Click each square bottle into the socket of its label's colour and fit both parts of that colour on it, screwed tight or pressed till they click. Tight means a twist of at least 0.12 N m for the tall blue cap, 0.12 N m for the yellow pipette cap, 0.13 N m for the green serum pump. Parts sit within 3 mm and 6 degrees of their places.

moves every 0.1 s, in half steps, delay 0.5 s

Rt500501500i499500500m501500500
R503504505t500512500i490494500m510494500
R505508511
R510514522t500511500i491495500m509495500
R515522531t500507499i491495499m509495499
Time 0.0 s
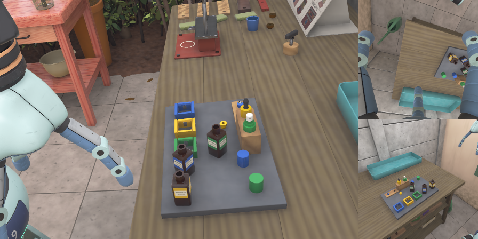C538 R455574313500600500528500596142t500418647i571541647m429541647e387496362

R520528540t500506500i491495500m509495500
R525532546t500505500i491495500m509495500
R527534549t500506500i490494500m510494500
R525534550t500507500i490494500m510494500
R524534549t500508500i490494500m510494500
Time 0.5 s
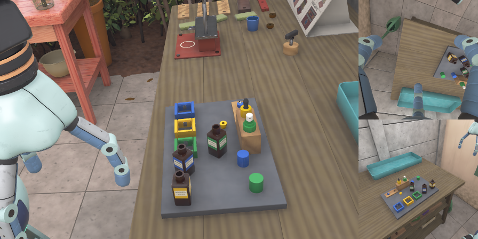C538 R457576316500600500528500596123t500431647i560535647m440535647e387496362

R524534549t500508500i490494500m510494500
R526534548t500508500i490494500m510494500
R525536550t500508500i490494500m510494500
R525536550t500508500i489494500m511494500
R525534550t500511500i489494500m511494500
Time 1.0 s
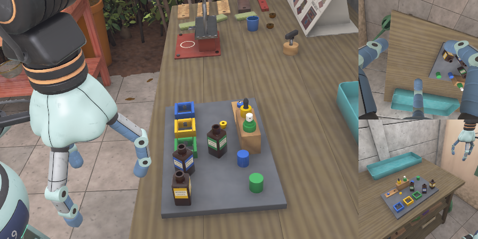C538 R463584327500600500528500596097t500439647i547527647m453527647e388497363

R527534549t500512500i489494500m511494500
R526536548t500512500i490495500m510494500
R524536549t500512500i495497500m505497500
R524536549t500513500i496498500m504498500
R524536549t500502499i497498499m503498499
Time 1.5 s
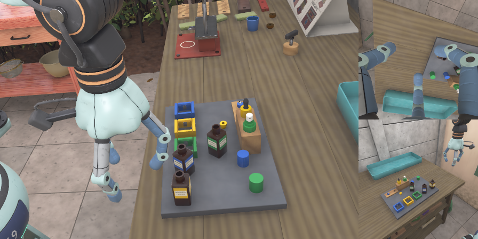C538 R470595342500600500528500596064t500453647i531518647m468518647e393498363

R524536549t500509497i487492494m513492494
R524536544t500504500i500499500m500500499
R523536543t500509498i492495496m508495496
R518532536t500513495i487493493m512493493
R514526527t500500501i505503502m495503502
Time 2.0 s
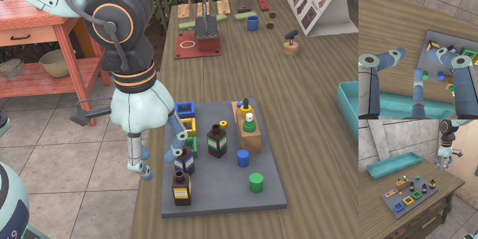C538 R477605355500600500528500596035t500472647i521512647m479512647e401501364

R509520520
R505516511m488507506
R502508503i506503502
R501502502
hold
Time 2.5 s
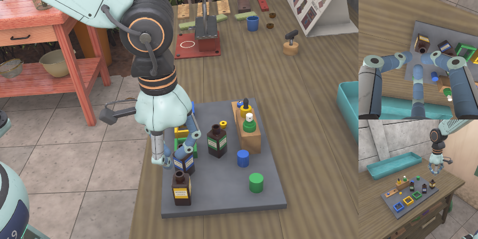C538 R482614367500600500528500596008t500483643i509505641m491505641e409505366

hold
R500504500
R500516500
R500530500
R501538502
R501540502
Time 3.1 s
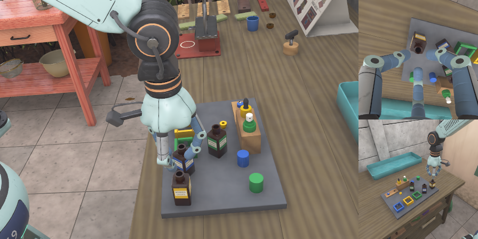C538 R483617369500600500528500596030t500477647i520511647m480511647e412506367

R500534500
R500526500
R498514501
hold
hold
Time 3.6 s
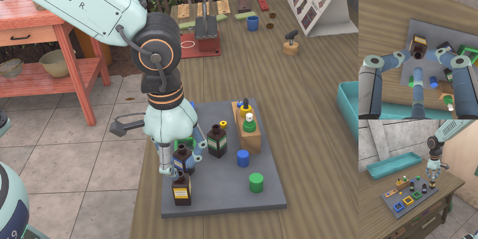C538 R484623369500600500528500596030t500477647i520511647m480511647e415508367

hold
Rt500505500i495498500m505498500
hold
Rt500505500i495498500m505497500
Rt500505500i495497500m505497500
Rt500505500i495497500m505497500
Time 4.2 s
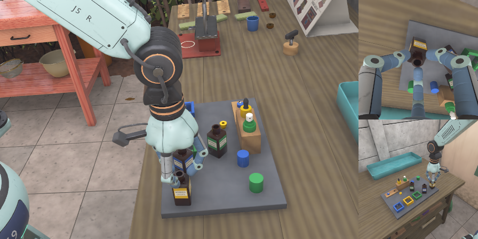C538 R483628369500600500528500596030t500477647i520511647m480511647e418510367

Rt500505500i495497500m505497500
Rt500500499i495497500m500499500
Rt500504498i496497498m505497497
Rt500508496i491495495m510494494
Rt500510496i491494494m512493494
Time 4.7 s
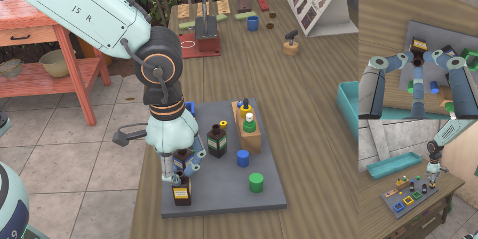C538 R483628369500600500528500596018t500483647i515509647m485509647e418510367

Rm511493494
hold
hold
R500480500i490495494
R501458502
R502432510
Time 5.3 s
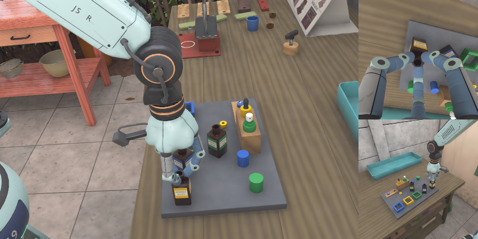C538 R483628369500600500528500596014t500485647i512507647m487508647e418510367

R502412523500498500500
R503414547500496500500t500510496i489493494m512492493
R503428571t500511495i488493493m514491492
R504456590500498500500t500512494i487492492
R503482603500496500500
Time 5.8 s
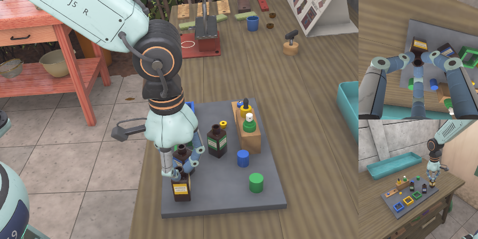C538 R484625369500600500528500596013t500485647i512507647m487508647e416508367

R504506607
R504520607503496500500m514490492
R503530605
R505534601502498499500
R504540593500498500500
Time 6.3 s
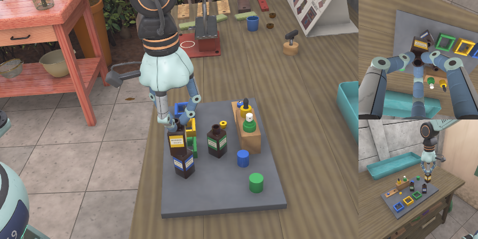C538 R484604384500600500526500597013t500485647i512507646m487508647e408504371

R503542578
R501538550502498499500
R500530524
R499516506
R500504500
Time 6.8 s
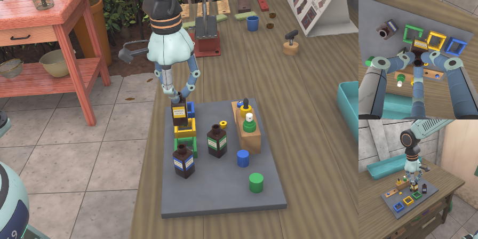C538 R484610412500600500523500597013t500485647i512507646m487508647e414508381

hold
hold
R502508496
R503518493
R504522495
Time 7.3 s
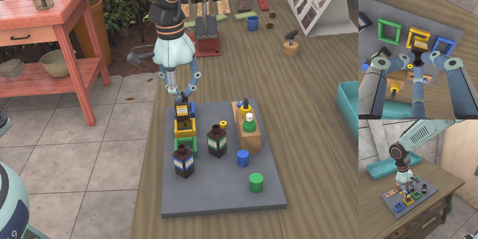C538 R485619425500600500522500598013t500485647i512507646m487508647e420513388

R502522499500502500500
R498522501
R498520501
R498520501
R498518501
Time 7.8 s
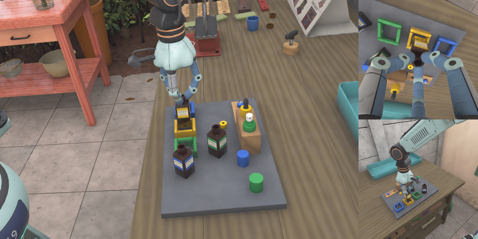C538 R485621424500600500522500598013t500485647i512507646m487508647e421513388

R498510501
hold
hold
hold
R500504500
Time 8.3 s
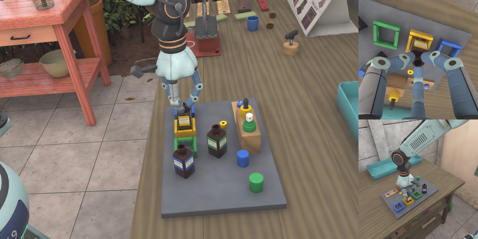C538 R485626424500600500523500597013t500485647i512507646m487508647e423515389

R500508500
R500512500
R500516500
R500520500
R499522498t500511495i487493493
R500526500
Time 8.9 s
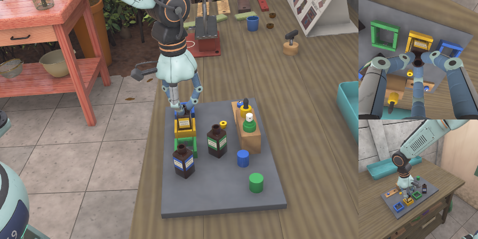C538 R485628424501600500523500597013t500485646i512507646m487508647e423516389

R500530500
R500536500
R500540500
R503502500
hold
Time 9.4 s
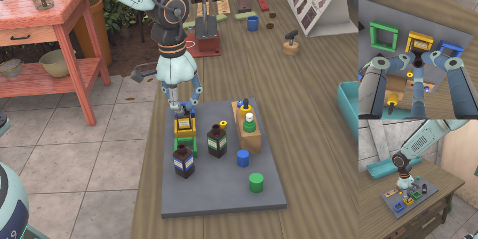C538 R485628424501600500523499597012t500486646i512507646m488508646e424516389

hold
R500504500502500499500m513492493
hold
hold
R500500500
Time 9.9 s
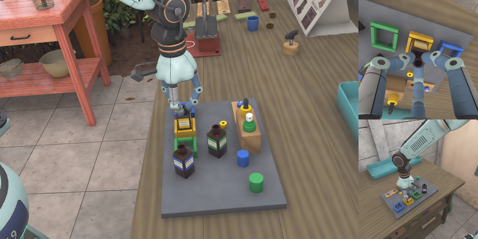C538 R485628424500600500523500597013t500485646i512507646m488508646e424516389

R500496500
hold
hold
R502500499t500509496i489494494m511493494
Rt500503499i496498498m504498498
Rt500499500i501500500m499500500
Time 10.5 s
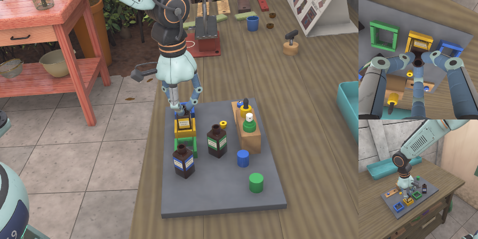C538 R485628424501600501523499597013t500485646i512507646m488508647e423516389

R500496500t500497500i503502500m497501500
R500484500t500495500i504502500m496502500
R504470495t500491499i507504499m492504499
R520460476t500494500i506503500m494503500
R537462455500498503500i504502500
R551476437m499500500
R558492430500498500500
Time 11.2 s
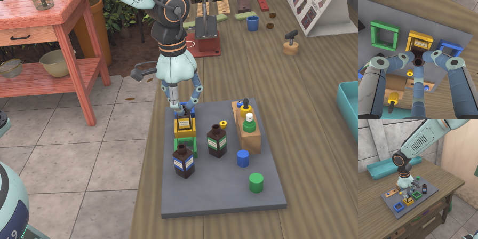C538 R485627424501600501523499597018t500483647i515509647m486509647e423515389

R558500433
R549506441499498498500
R533512460
R518516477500498500500
R507510493
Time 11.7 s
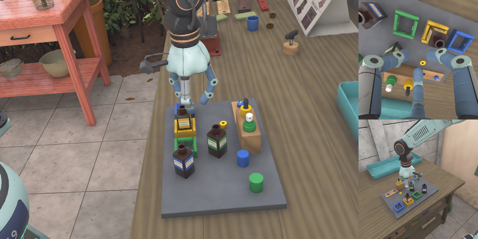C538 R494619414500600501522499598031t500476647i520512646m480512647e423515385

R502504499
hold
hold
R500514500
R500530500
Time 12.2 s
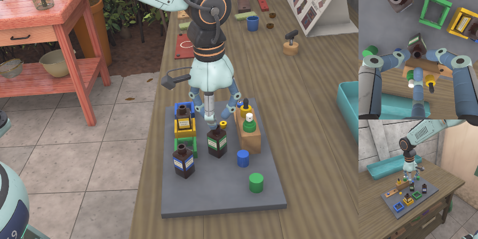C538 R504621402500600501520499598031t500476647i520512646m480512647e430519381

R500532500
R500524500
hold
R500504500
hold
hold
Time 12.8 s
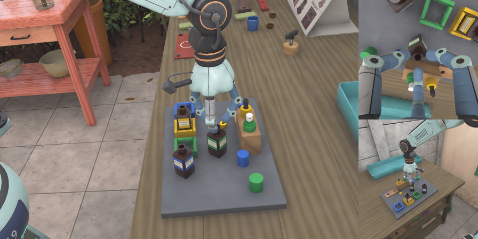C538 R504625402500600501520499598031t500476647i520512646m480512647e431521381

Rt500505500i496498500m504497500
hold
Rt500505500m504497500
Rt500505500i496498500m505498500
Rt500505500i496498500m505498500
Rt500505500i496498500m505498500
Rt500499500i496497500m500499500
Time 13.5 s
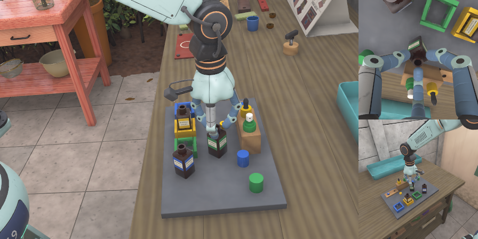C538 R504628402500600501520499598030t500477647i520512646m480511647e432522381

Rt500502499i498499499m503498498
Rt500507497i493496496m508495495
Rt500510496i491495495m511494494
hold
Rm510494495
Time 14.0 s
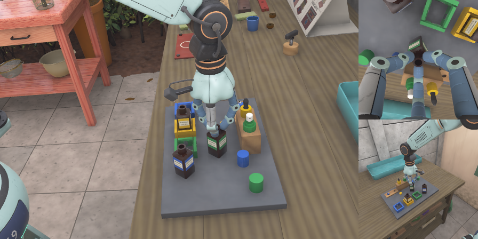C538 R504628402500600501520499598017t500484647i514509647m486509647e432522381

hold
hold
R497482500499508498500
R493464500499520498500
R472448505500548500500
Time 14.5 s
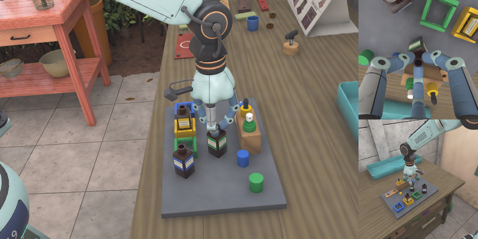C538 R504628402500600501520499598014t500485647i513508646m487508646e432522381

R446444511501572502500
R429462513500580500500t500509496i491493494m511493494
R424486514500576500500t500510495i489492493m512492493
R445506512501554502500t500511495i488492493m514492493
R470514506501532502500
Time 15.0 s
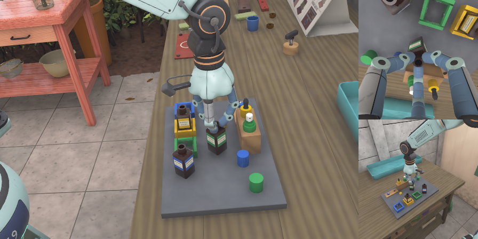C538 R503624402501600500527499596014t500485647i513508646m487508646e430520381

R487510502501514502500
hold
hold
hold
R502510496500492500500
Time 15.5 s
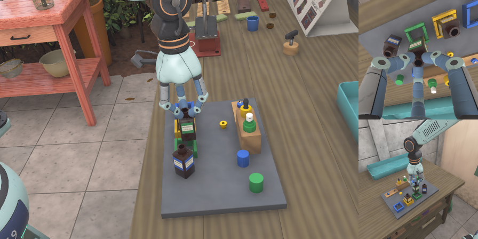C538 R487617405501600500579499561013t500485647i512508646m487507646e417510379

R504520495500486500500
R502522496
R500520500500496500500
R498522501
R498522501
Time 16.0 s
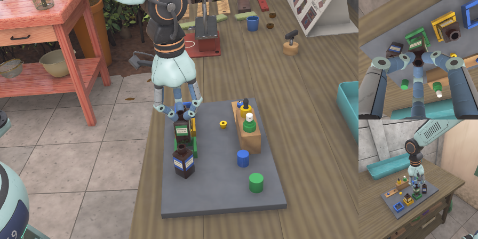C538 R485619405500600501583499556013t500486647i513508646m487507647e417509379

R500520500
R500516500498500501500
R498510501
hold
hold
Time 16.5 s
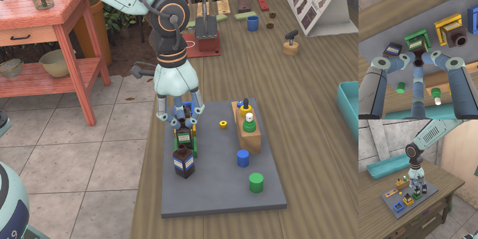C538 R485624405500600501579499562013t500486647i513508646m487508647e420511380

hold
hold
R500506500
R500510500t500511494i490492494m514493492
R500514500
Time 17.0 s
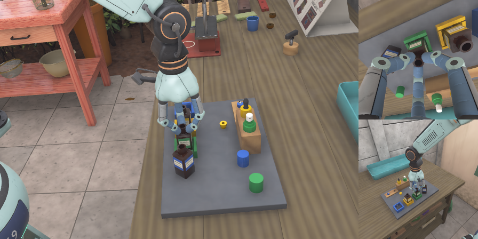C538 R485628405500600500579500562013t500486647i513508646m487508647e421513381

R500518500
R500520500
R500524500t500510496i488493494m513491493
R500528500
R500532500
R500538500
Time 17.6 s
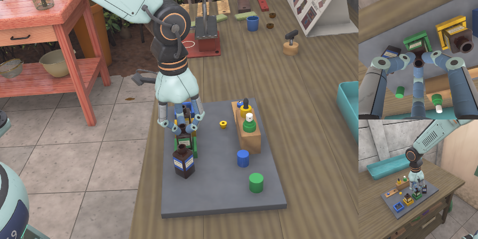C538 R485628405500600500579500562013t500486646i513508646m488508646e422513381

R503502500
hold
hold
Rm513493493
hold
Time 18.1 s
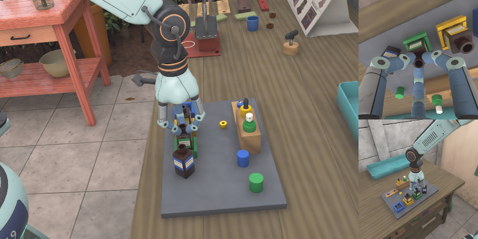C538 R485629405500600500579500562013t500487645i513508645m488508645e422513381

hold
R499500498
R499496498
hold
hold
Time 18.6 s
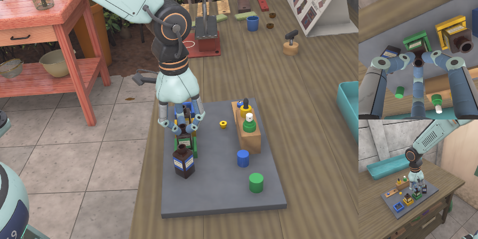C538 R485628405500600500579500562013t500486646i513508646m488507646e422513381

R500500500t500508496i490494495m510494495
Rt500503499i497498499m503498499
Rt500499500i501501500m499500500
R500496500t500497500i503502500m497501500
R500484500t500495500i504502500m496502500
R501472494t500491500i507504500m493504500
R498464470t500493500i504502500m494503500
R497466446500498500500t500496500i503501500m496502500
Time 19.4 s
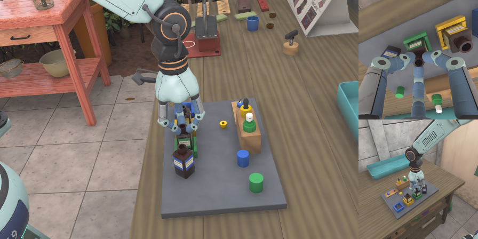C538 R485628405500600500579500562014t500485647i514508646m487508647e422513381

R496476432
R496490432500498500500
R497504451500498500500
R499512474
R499510491
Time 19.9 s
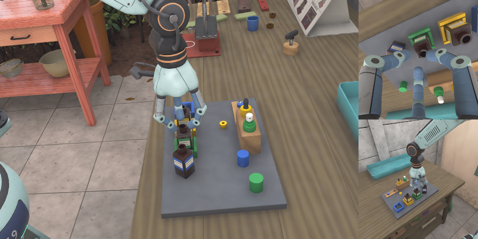C538 R485622401500600500578500562030t500477647i520512646m480512647e419511379

hold
hold
R501516502
R500532500
R500532500
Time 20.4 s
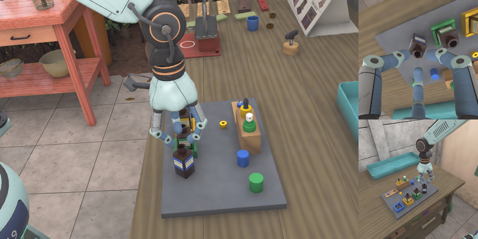C538 R484621389500600501577500563031t500476647i520512646m480512647e416508373

R500526500
R500514500
hold
hold
hold
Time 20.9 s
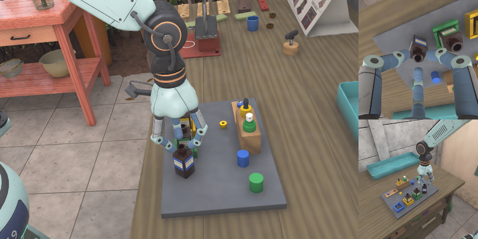C538 R484626388500600500577500563031t500476647i520512646m480512647e418509374

Rt500505500i496498500m505497500
hold
Rt500505500i496498500
Rt500505500i496498500m505497500
Rt500505500i496498500m505497500
Rt500505500i496498500m505497500
Rt500501500i496497500m501499499
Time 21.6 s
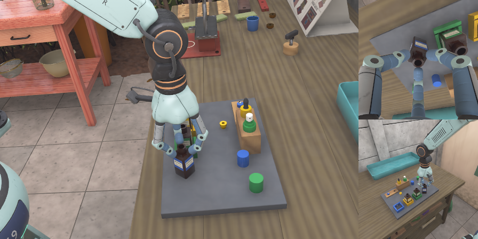C538 R484628389500600500577500563030t500477647i520512646m480512647e420511374

Rt500502499i499499499m503498498
Rt500506497i494496497m508495496
Rt500510495i490494494m513492493
Rt500509496i491495495m511493494
Ri490495495
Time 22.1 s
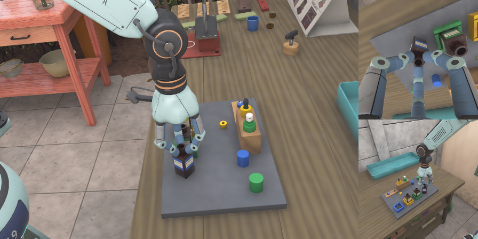C538 R484628389500600500577500563017t500484647i515509647m486508647e420511374

hold
hold
R500482500500498500500
R501462502500494500500
R500438507500490500500
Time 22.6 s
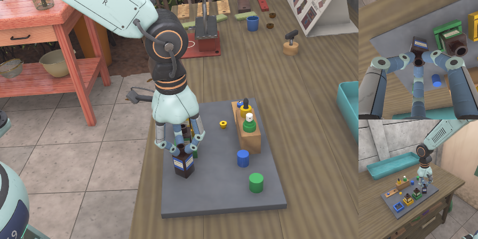C538 R484628389500600500577500563014t500485647i514507646m488508647e420511374

R500420517500484500500
R501410533500478500500t500510496i488494494m511492494
R501420550500476500500t500511495i487494493m513491493
R502438572500476500500i486493492m513490492
R502458587501476502500
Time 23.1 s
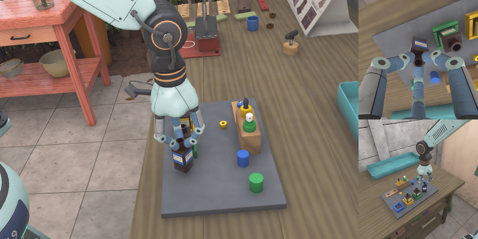C538 R485623389500600500575500566013t500485647i513508646m488508647e418509374

R503478595501474502500i487493493
R504494600500472500500m514491492
R503508598500472500500
R503518598500474500500
R502530594502476499500
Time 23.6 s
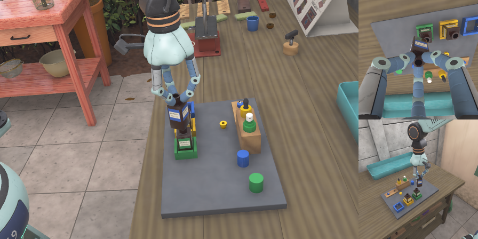C538 R484602402501600500560499580013t500486647i513508646m488507647e410505376

R501544589502476499500
R501556568503478500500
R500562546503482500500
R502550523502488499500
R501534509500494500500
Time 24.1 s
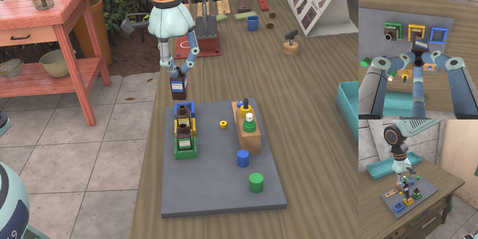C538 R485603429500600500538500592013t500486647i513508646m488507647e415509386

R498516501500498500500
hold
hold
hold
R503512498500498500500
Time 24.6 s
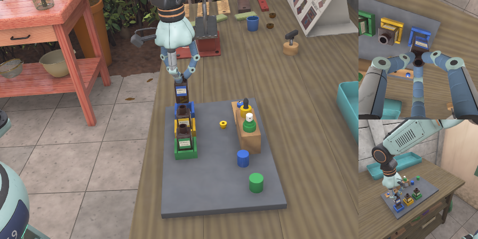C538 R485617442500600500523500597013t500486647i513508646m488507647e422517396

R503526498500496500500
R502530499500496500500
R500528500
R498526501
R497524502
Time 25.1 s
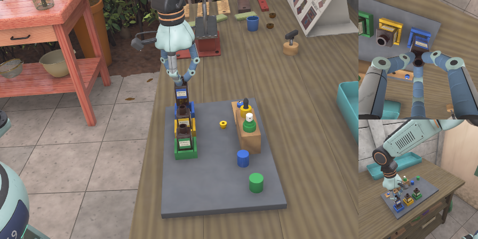C538 R485619442500600500522500597013t500486647i513508646m488507647e423518397

R498514501
hold
R500500500
Rt500511494i488492493
hold
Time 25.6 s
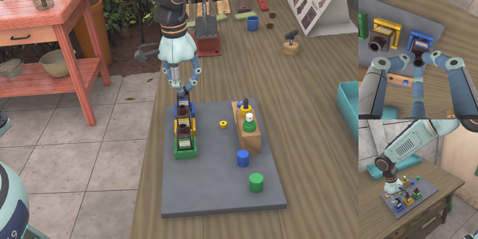C538 R485626442500600500520500598013t500486647i513508646m488507647e425520398

R500504500
R500510500
R500512500
R499516498
R499520498
R499524498
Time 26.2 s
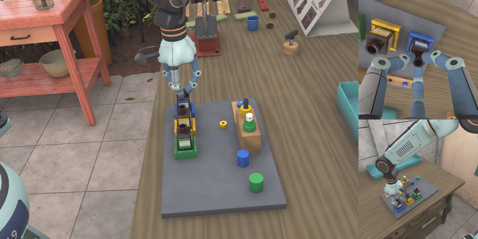C538 R485628442500600500520500598013t500486646i513507646m488507647e426521398

R500528500
R500532500
R499538498
R504502502500500500500
R501502502
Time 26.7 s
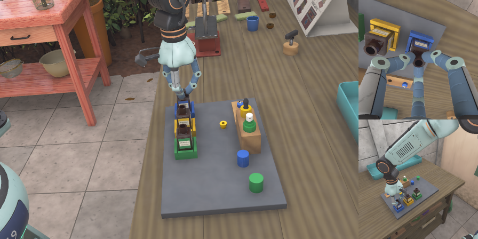C538 R485628443500600501520499598013t500486646i514507646m489507646e426521399

hold
hold
hold
hold
R499504498500500503500
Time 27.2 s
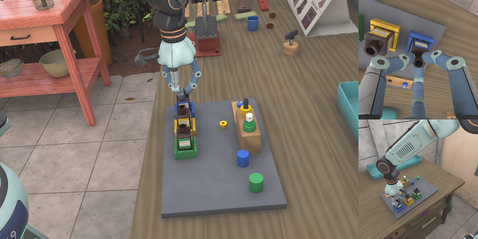C538 R485628443501600500520500598013t500486646i514507645m488507646e426521399

R499500498
R499496498
hold
hold
Rt500509496i490495495m511494494
R500500500t500503499i497498499m504498498
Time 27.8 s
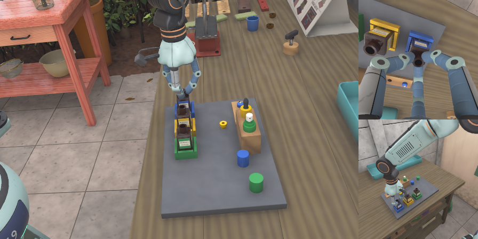C538 R485628443500600501520499598013t500485646i514507646m488507646e426521399

Rt500499500i501500500m499500500
R500496500t500497500i503501500m497501500
R500482500t500495500i504502500m496502500
R504466495t500487500i511507500m487507499
R523454477t500489500i509506500m489506499
R544454455i506504500m492504500
R559464437
R566478430
